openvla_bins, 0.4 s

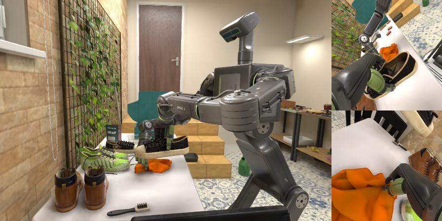R -104 299 1075, -2 99 13, -2 13 -99, 0, tips 14 38 125, 16 52 126, 6 45 63, -10 43 56, -22 42 50. L 5 147 886, -1 99 13, 16 13 -98, 60, tips 15 -8 124, 20 -83 125, 4 -84 125, -13 -85 122, -28 -88 110. Base. Camera 467, 2 -99 -13

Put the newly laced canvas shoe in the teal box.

128 131 117 128 128 128 1 128 128 128 128 128 128 128 128 128 128 128 128 128 128 128 128 128 128 128 128 128 121 128 128 128 128 128 128 128 128 128 128 128 128 128 128 128 128 128 128
